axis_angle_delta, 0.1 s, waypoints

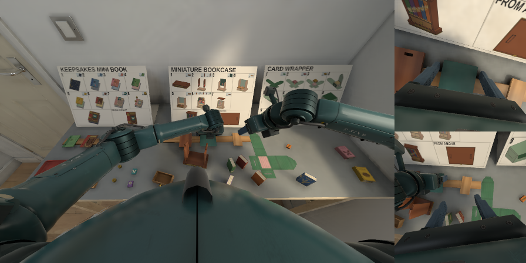R 431 -198 166, 44 13 -89, 29 -96 0, 66. L 532 -55 18, 43 1 -90, 1 -100 -1, 93. Base. Head 0 50. Camera 107 0 540, 65 0 -76, 0 -100 0

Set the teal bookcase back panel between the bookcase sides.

left position: 0.0 0.0 0.1; rotation: -0.57 0.23 0.79 0.7; gripper: 7.6
base: 0.0 0.0 0.0
head: -0.2 0.0
